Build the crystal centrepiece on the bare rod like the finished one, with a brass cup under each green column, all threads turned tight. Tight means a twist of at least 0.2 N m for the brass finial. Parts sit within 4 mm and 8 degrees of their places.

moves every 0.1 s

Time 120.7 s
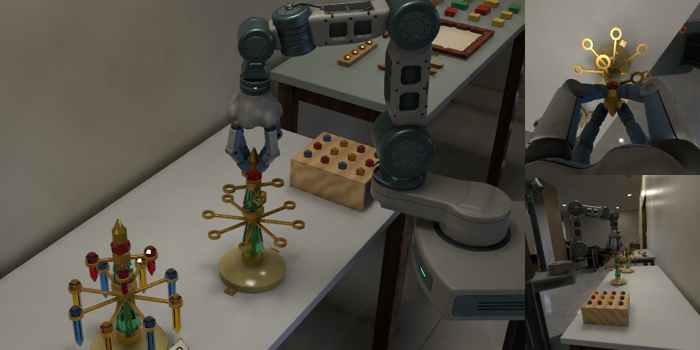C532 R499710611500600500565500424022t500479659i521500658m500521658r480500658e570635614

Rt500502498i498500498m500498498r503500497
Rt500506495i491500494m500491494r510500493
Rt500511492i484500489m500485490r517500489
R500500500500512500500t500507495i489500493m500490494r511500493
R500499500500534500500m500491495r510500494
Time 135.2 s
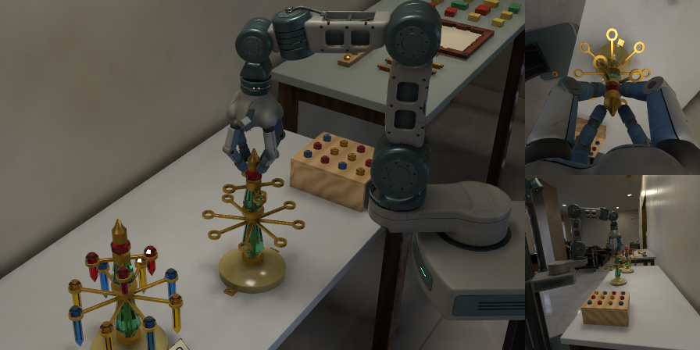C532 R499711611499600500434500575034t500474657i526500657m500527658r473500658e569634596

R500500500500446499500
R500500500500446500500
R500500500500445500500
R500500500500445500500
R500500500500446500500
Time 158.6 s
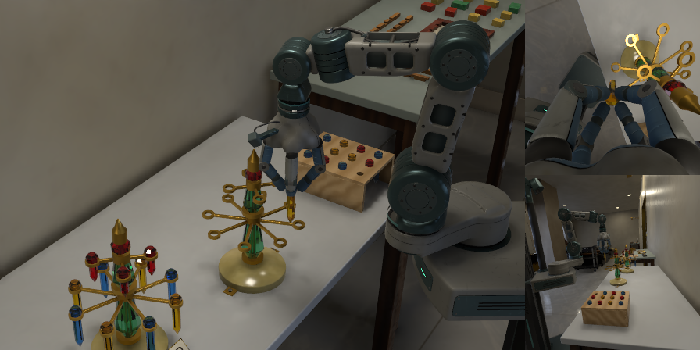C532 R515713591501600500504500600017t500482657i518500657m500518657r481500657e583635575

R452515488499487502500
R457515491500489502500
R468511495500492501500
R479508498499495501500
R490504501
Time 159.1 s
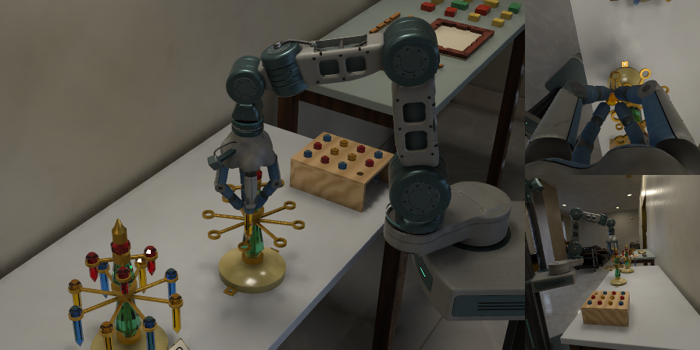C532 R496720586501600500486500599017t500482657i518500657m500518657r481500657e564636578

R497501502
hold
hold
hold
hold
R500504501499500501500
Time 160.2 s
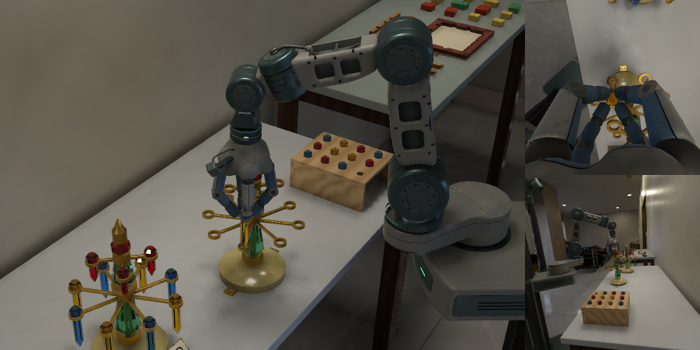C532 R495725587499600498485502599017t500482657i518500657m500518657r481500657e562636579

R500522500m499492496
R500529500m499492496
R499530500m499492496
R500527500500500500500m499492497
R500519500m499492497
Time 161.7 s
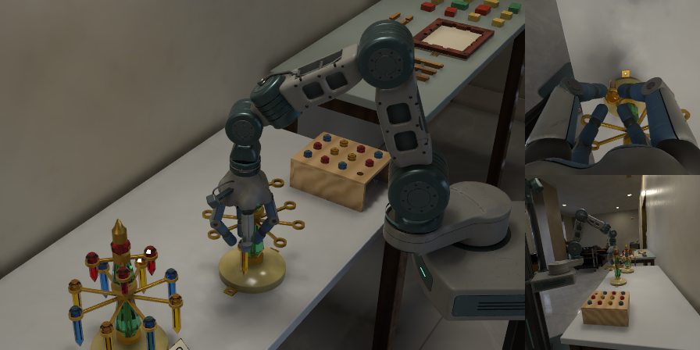C532 R495741587500600498485502599029t500476657i524500657m500524657r476500657e556638580

R499464502t500499500
R497454504
R495449508500499500500
R492449512
R490452518500499499500
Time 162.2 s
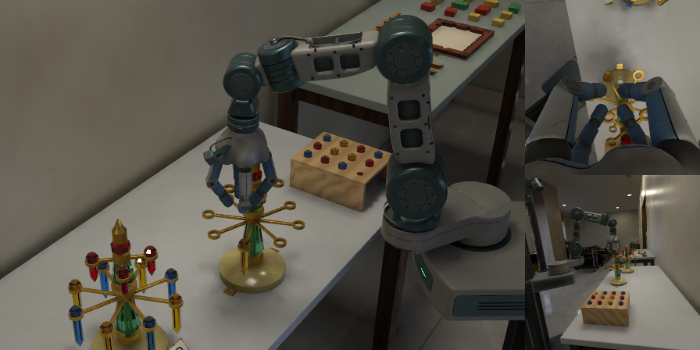C532 R493717590499600498485502599030t500475657i525500657m500524657r475500657e563636581

R488455525
R487460532
R487467539501499500500
R489477545
R493486549
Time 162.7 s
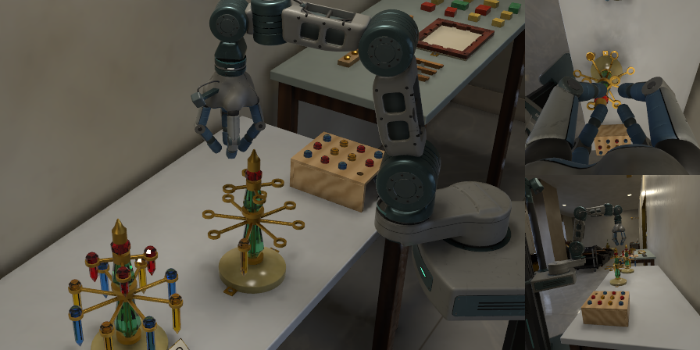C532 R486698607499600499483501599030t500475657i525500657m500524657r475500657e556637590

R499497553500499499500e487504523
R506507553e491504516
R513515548e499502510
R519520544
R524524540501499500500
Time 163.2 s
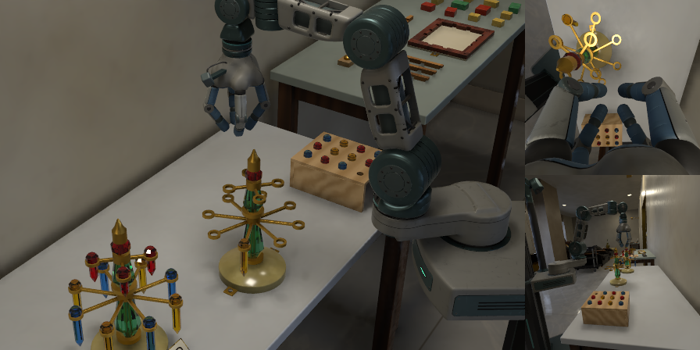C532 R490702634500600499482501598030t500475657i525500657m500524657r475500657e553638600

R528527537
R531528533
R533529531501499500500
R534529529
R535529527
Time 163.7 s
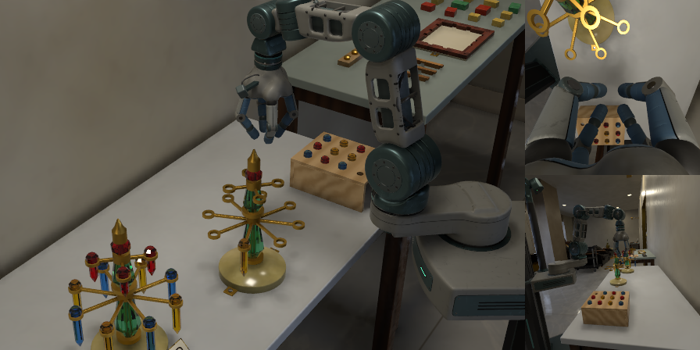C532 R507718652500600499480501598030t500475657i525500657m500524657r475500657e558637604

R536529525
R537528524501499500500
R538527525
R539527525
R539527525
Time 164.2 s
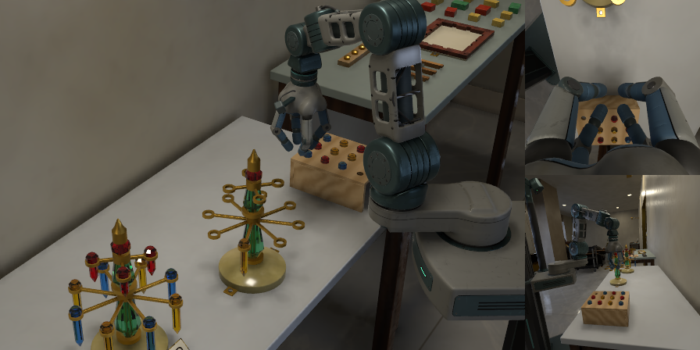C532 R527733666499600500479500598030t500475657i525500657m500524657r475500657e562637611

R539525525500499499500
R538524527
R537522529
R535519530
R530514529
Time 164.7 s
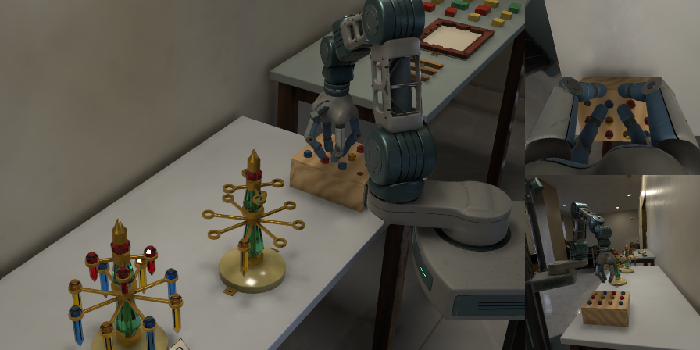C532 R547746681500600500478500598030t500475657i525500657m500524657r475500657e564638625

R521509524
R512505517
R505502508
hold
R500500500
hold
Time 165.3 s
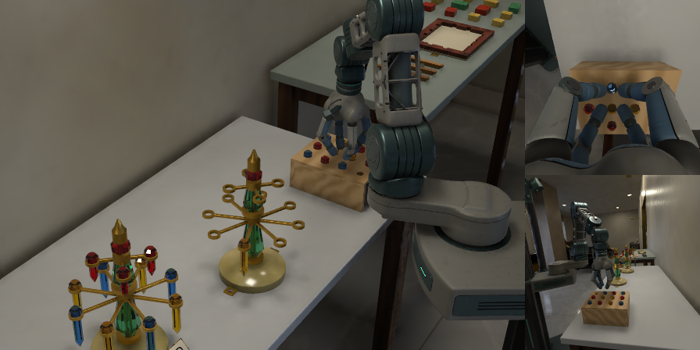C532 R553748689500600500478500598030t500475657i525500657m500524657r475500657e566640632

R500501500
R500506500
R500512499
R500516499
R500517499t500504500i496500500m500496500r504500500
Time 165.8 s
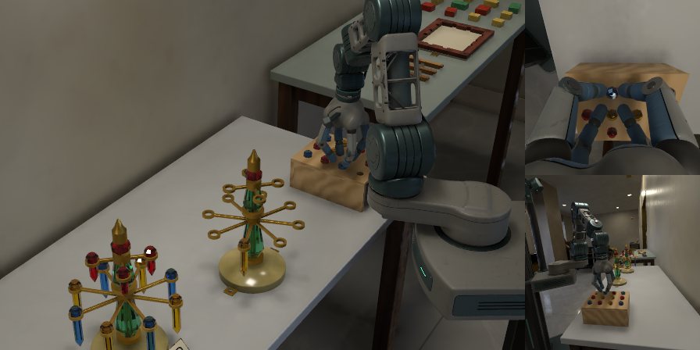C532 R553754689500600500479500598030t500475657i525500657m500524657r475500657e565641635

R500516500
R500513500r504500500
R500507500t500504500i496500500m500496500r504500500
R500504499i496500501m500496501r504500501
Rt500504501
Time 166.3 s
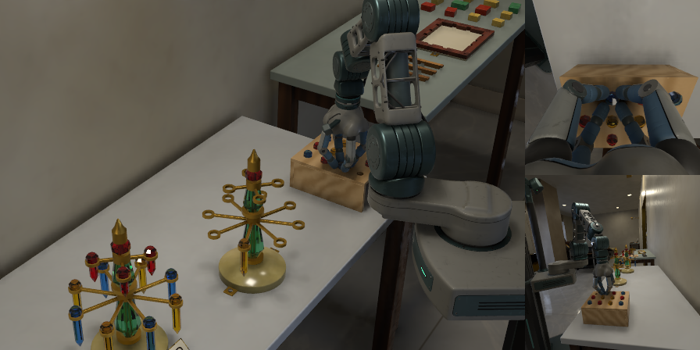C532 R553757689500600500479500598020t500480657i520500658m500519658r480500658e564643637

R500503500t500499500i501500500m500499500r501500500
Rt500503498i496500497m500495497r505500497
Rt500505497i491500495m500491495r509500495
Rt500506497
R499503499
R499501499
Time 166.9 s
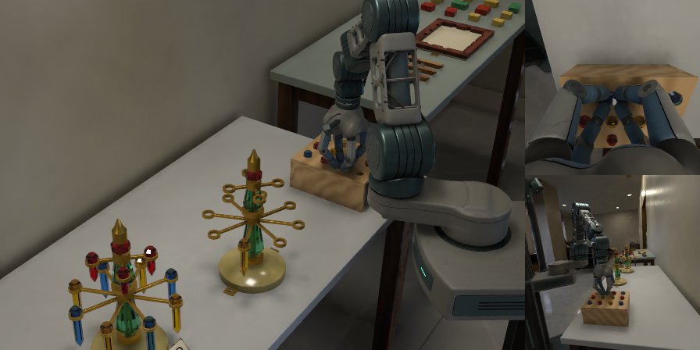C532 R553758689500600500479500598018t500481657i518500657m500518657r482500657e564643637

R499490499
R500476499
R500460500
R500451500
R499452499
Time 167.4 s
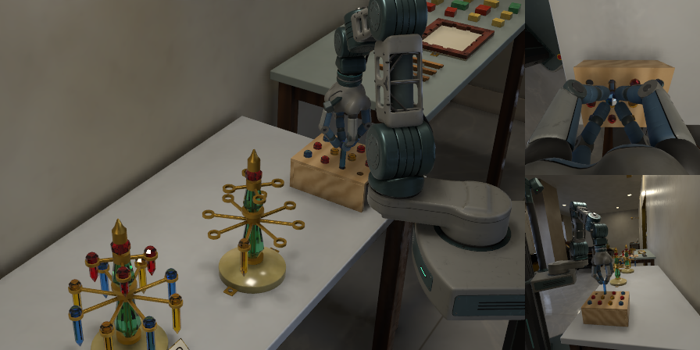C532 R553740688500600501479499598018t500481657i518500657m500518657r482500657e566638629

R499457495
R494463482
R489469468500499500500
R485476458500498500500
R482481453
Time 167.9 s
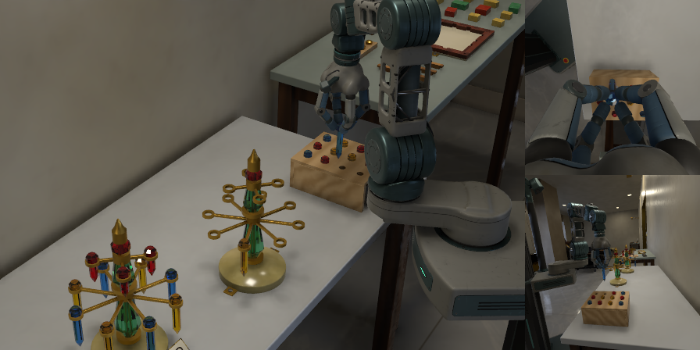C532 R548723674500600501477499597018t500481657i518500657m500518657r482500657e569635610

R481485451499499500500
R480488449499498500500
R479491449
R479493450499498500500
R479495450
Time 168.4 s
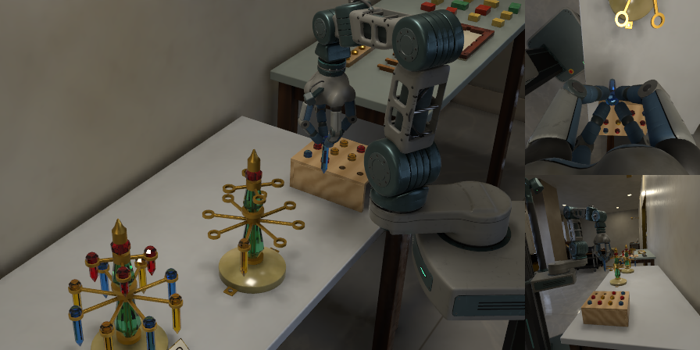C532 R537717647500600501474499597018t500481657i518500657m500518657r482500657e574635588

R478497449500498500500
R477498450500498500500
R477499450499498500500
R477501450499498500500e507500484
R477502450
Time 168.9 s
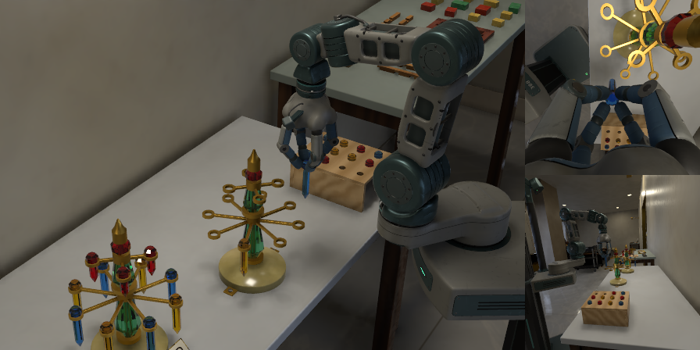C532 R525717619501600501471499596018t500481657i518500657m500518657r482500657e581635577

R478503450500499500500
R477504452
R478506454499498501500
R481506458
R486504469
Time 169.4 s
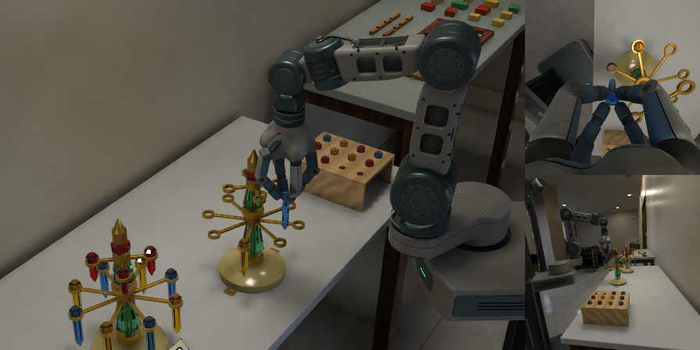C532 R515720594500600501469499595018t500481657i518500657m500518657r482500657e581635573

R491503480
R495502490
hold
hold
hold
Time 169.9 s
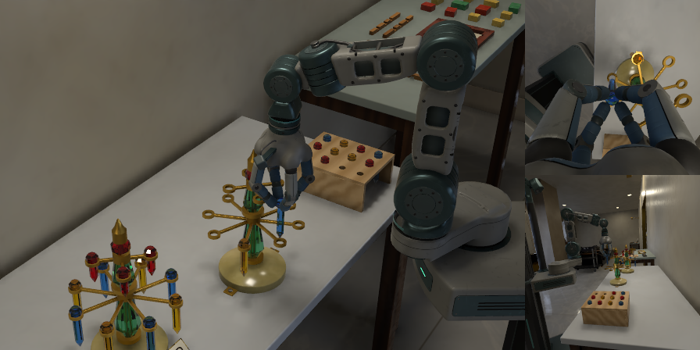C532 R513720591500600500469499595018t500481657i518500657m500518657r482500657e580635572

hold
R500504501
R501509501501500500500
R500511501
R500511500
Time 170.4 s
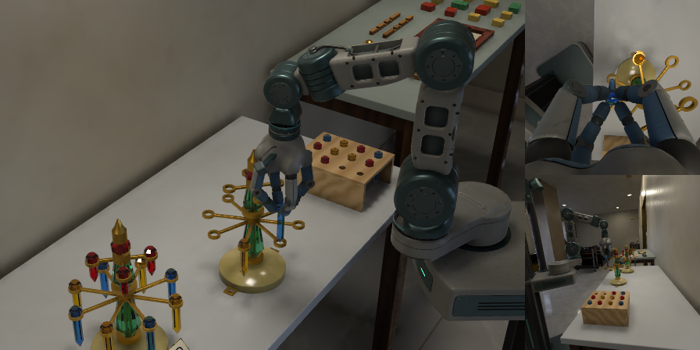C532 R513724591500600501469499595018t500481657i518500657m500518657r482500657e579635573

R500512500
R500515500
R500523500
R500529500
R500529500i493499497r508499496
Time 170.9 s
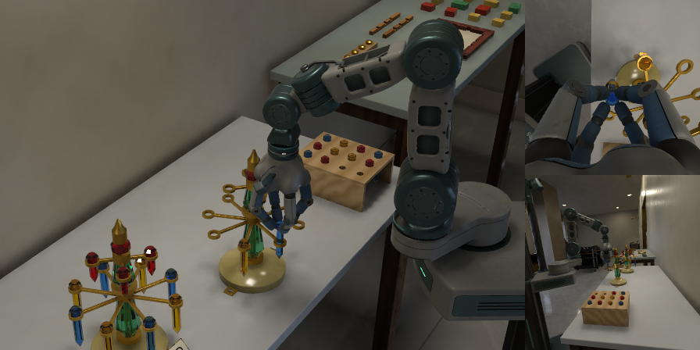C532 R513736591500600501469499595018t500481657i518500657m500518657r482500657e574635574

R500525499
R500518499
R500511500t500503499i494499498m500494498r506499498
Rt500501499i498500499m500498499r502500499
Rt500499500i501500500m500501500r499500500
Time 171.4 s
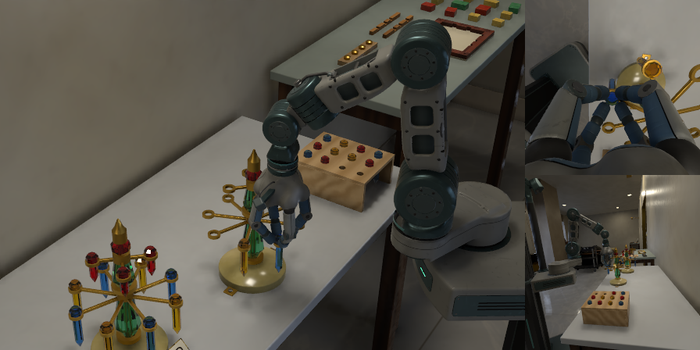C532 R513743591500600501469499595019t500481657i519500657m500519657r481500657e569635575

Rt500497500i503500500m500503500r497500500
Rt500496500i504500500m500504500r496500500
Rt500497500
Rm500503500r497500500
R500498500t500499500i502500500m500503500r498500500
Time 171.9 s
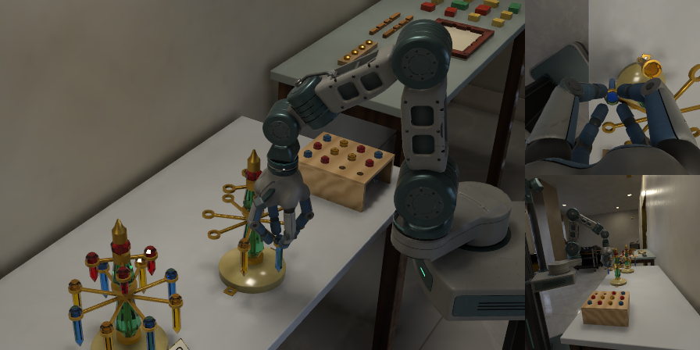C532 R513743591500600501469499595027t500477657i523500657m500523657r477500657e570635575

R500490500
R501480501t500499500r499500500
R508472504
R517469508i501500500
R529471515
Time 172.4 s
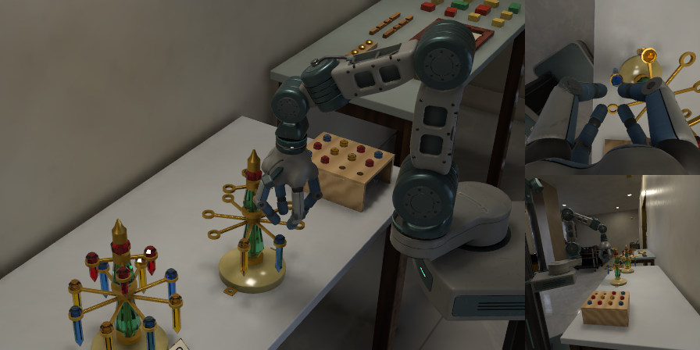C532 R518730593499600501469499595030t500476657i525500657m500525657r476500657e579635573

R537475521
R541481527
R541486531500501499500
R539491536
R536495539500502498500e494503486
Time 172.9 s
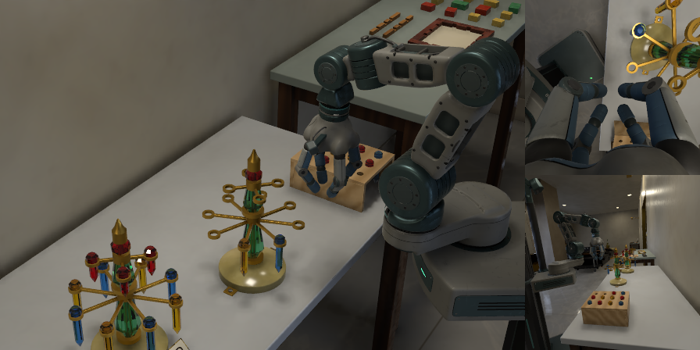C532 R539722609499600501470499595030t500476657i525500657m500525657r475500657e593638565

R533500542e479497492
R530503545500502499500e473495503
R527507548500502499500
R523510550500502499500
R520512549500502499500
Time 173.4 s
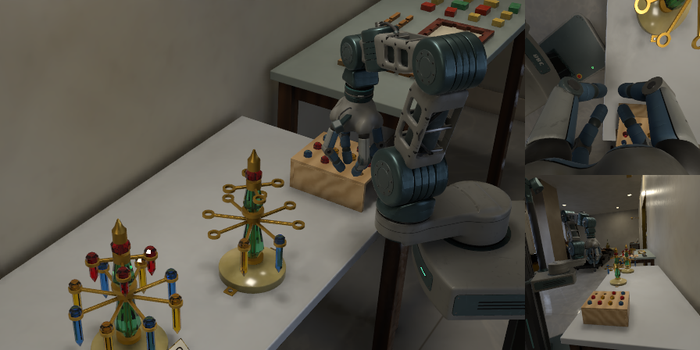C532 R553725634500600500473500596030t500476657i525500657m500525657r475500657e580637569

R517513549501502499500
R513516551501502500500
R510518551501502500500
R507519550501502500500
R505519550501502500500
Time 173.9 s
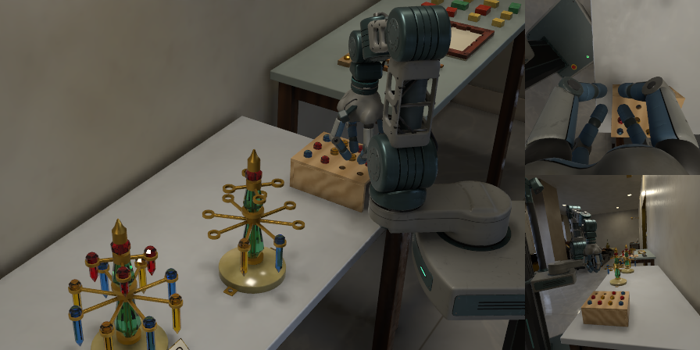C532 R558733660500600500476500597030t500476657i525500657m500525657r475500657e571634595

R503520550
R502521550501502500500
R500521550
R500521549
R501519547
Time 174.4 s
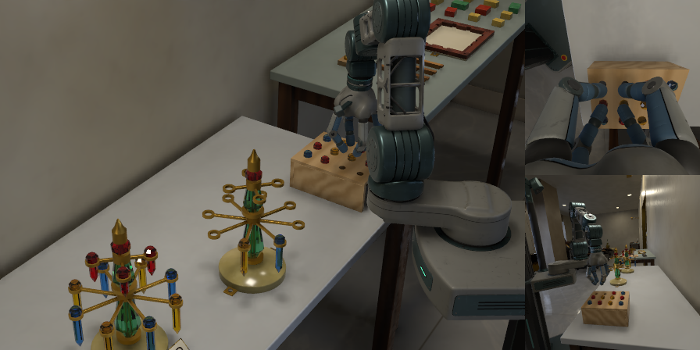C532 R559744687500600500478500598030t500476657i525500657m500525657r475500657e568638625

R502516542
R502511532
R503506521
R502503509500500500500
R501501503
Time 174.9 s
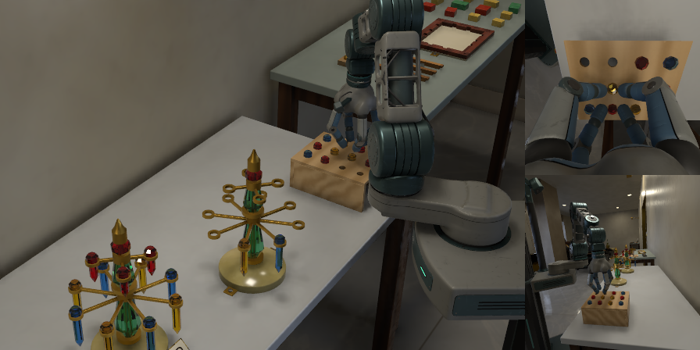C532 R560748699500600499478501598030t500475657i525500657m500525657r475500657e568643640

hold
hold
R500506499
R500513500
R500517500
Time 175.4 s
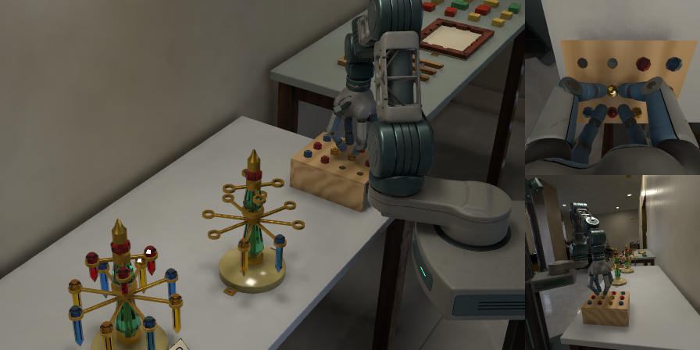C532 R560752699500600500478500598030t500476657i525500657m500525657r475500657e567644641

R500517500t500503500i496500500m500496500r504500500
R500515499501501500500
R499512499t500503500m500496500r504500500
R500507500t500504500i496500500m500496500r504500500
R500503500t500503501i496500501m500496501r504500501
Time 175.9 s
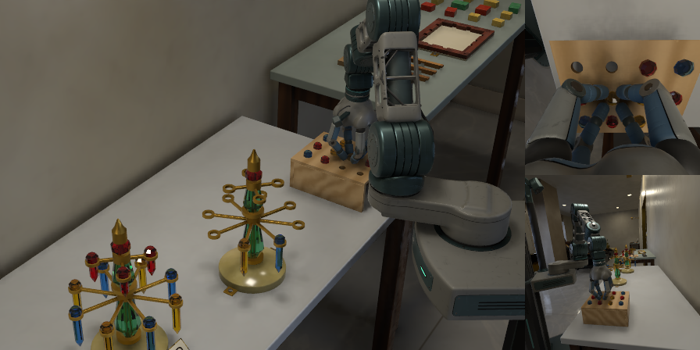C532 R560757699500600501479499598021t500480657i520500657m500520657r480500657e567646644

Rt500503500m500496500r504500500
R500503500t500499500i499500500m500499500r501500500
Rt500503498i496500497m500495497r505500497
Rt500506497i491500495m500491495r509500495
hold
hold
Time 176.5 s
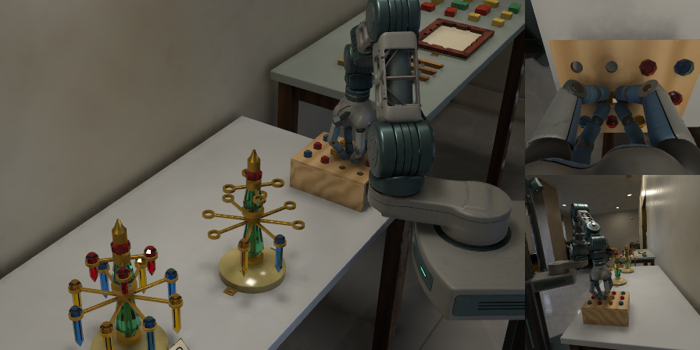C532 R560758699500600501479499598018t500481657i519500657m500518657r482500657e567646644

R500491499i492500497
R500478499
R500462500
R500453500
R500452500
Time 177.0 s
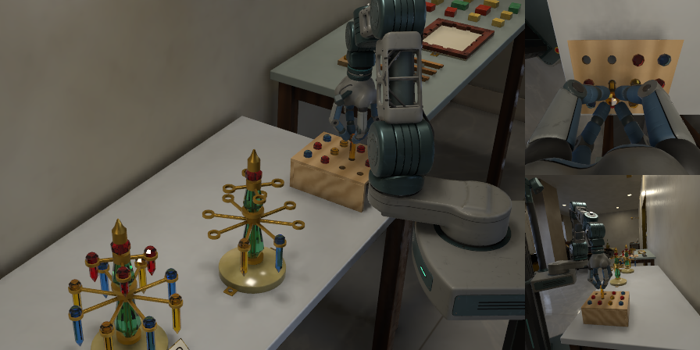C532 R560741699500600501479499598018t500481657i519500657m500518657r482500657e568641637

R498456497
R494463487
R489470475
R484477463
R481483456499501500500
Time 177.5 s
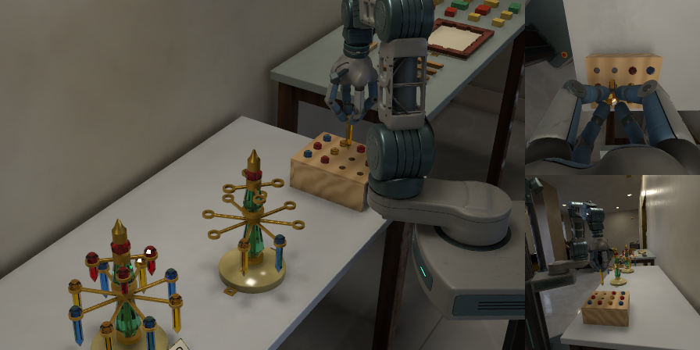C532 R555724687500600501479499598018t500481657i519500657m500518657r482500657e568636621

R480488453
R480490452500501500500
R480492452
R480494452
R479496452499501500500
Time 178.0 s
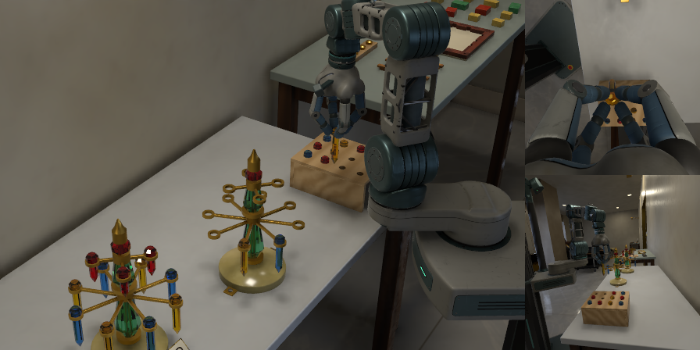C532 R545720663500600501481499598018t500481657i519500657m500518657r482500657e570634598

R479497451
R480497451499501500500
R480498451500501500500
R480499451
R480500451
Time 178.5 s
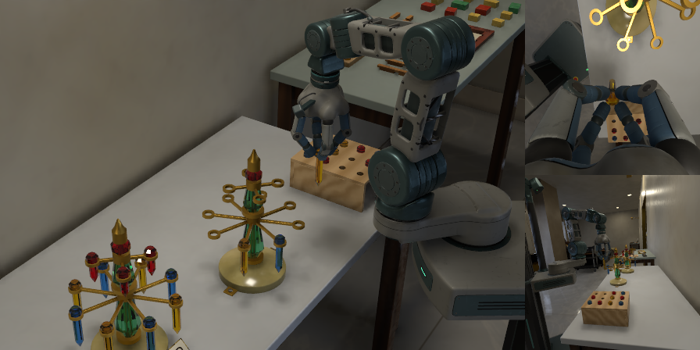C532 R534719637500600502483498598018t500481657i519500657m500518657r482500657e577635580

R481501451499501500500
R481501453
R482502455
R483503460
R488504470
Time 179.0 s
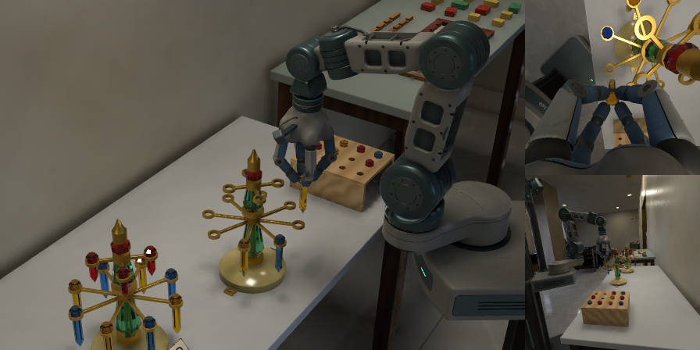C532 R525720612501600501484499599018t500481657i519500657m500518657r482500657e583635573

R492503481i492499496m500493497r507499497
R496501491
hold
hold
R501500501500501500500
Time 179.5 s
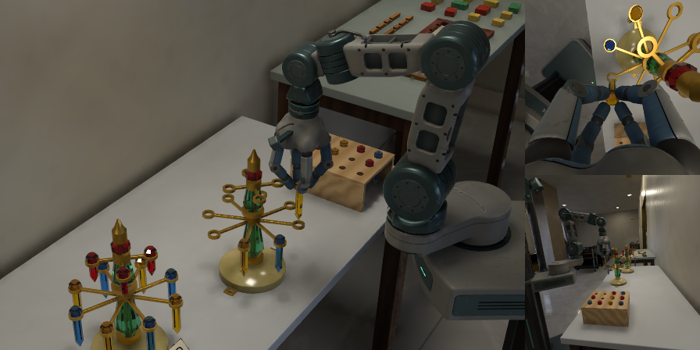C532 R523720607500600501484499599018t500481657i518500657m500518657r482500657e583635573

hold
hold
R500505500
R500510500e496500497
R500511500501500500500
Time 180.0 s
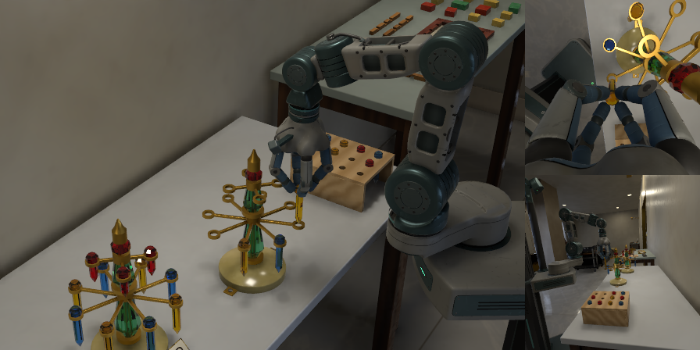C532 R523723607500600501485499599018t500481657i518500657m500518657r482500657e582635572

R500510499
R500512500
R500516501i492499496r508499497
R500523500t500504498i492499496r508499497
R500529500i492499496r508499496
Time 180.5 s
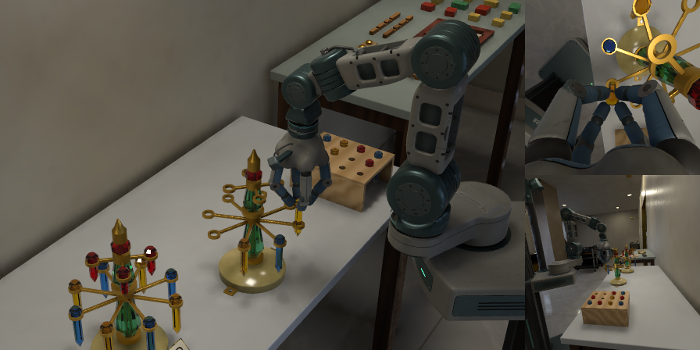C532 R523731607501600502484498599018t500481657i518500657m500518657r482500657e579635574

R500528500i492499496r508499496
R500524499i492499496r508499496
R500518499i492499496r507499496
R500512500t500503498i494499497m500494497r506499497
Rt500501499i498500499m500498499r502500499
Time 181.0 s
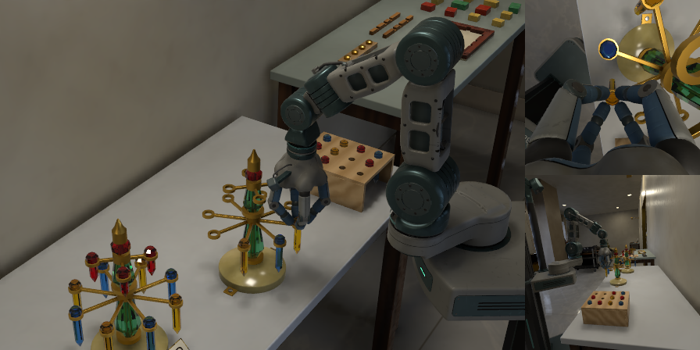C532 R523743606501600502484498599018t500481656i519500657m500518657r482500657e573635577

Rt500499500i501500500m500501500r499500500
Rt500497500i503500500m500503500r497500500
Rt500496500i504500500m500504500r496500500
hold
Rm500503500r497500500
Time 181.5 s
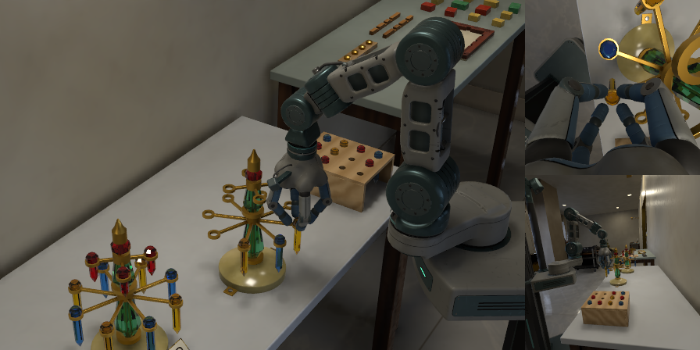C532 R523743606500600502484498599026t500477656i522500657m500522657r478500657e573635577

R500498500t500499501i502500500m500503500r498500500
R500490500t500499501r498500500
R501480500t500499501
R508471502
R518468504500502500500
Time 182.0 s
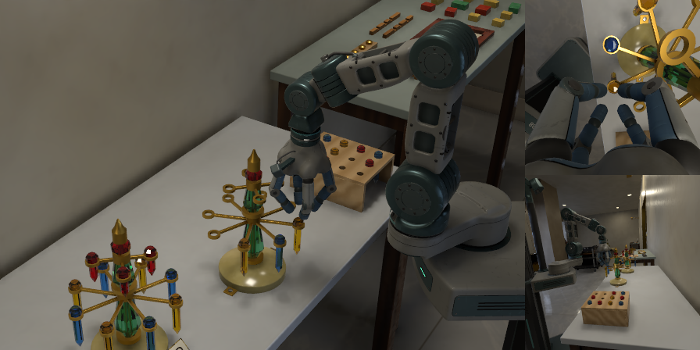C532 R524735607500600502484498599030t500475657i524500657m500525657r475500657e579635574

R531469507500507500500
R541472510499511500500
R546477513499513499500i501500501
R547481516500515499500e510508470
R547485520500516499500e496504472
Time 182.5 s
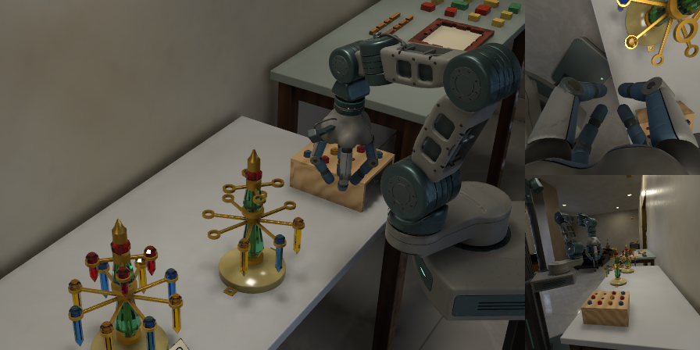C532 R547720614499600502507498600031t500475657i525500658m500525657r475500657e592638559

R547489523500517499500e485502481
R544494530499518499500
R540498536499518499500
R531503542500518499500
R521509546500519499500
